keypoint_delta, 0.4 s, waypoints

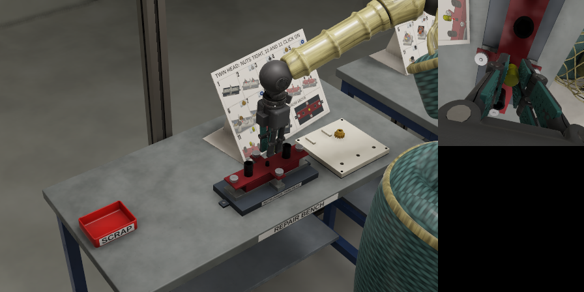R 148 1074 1415, 0 100 1, 60 1 -80, 17. Base. Camera 1211, 0 60 80, 100 0 0

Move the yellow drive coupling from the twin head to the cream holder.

R648478556512501485492501513 B500500500
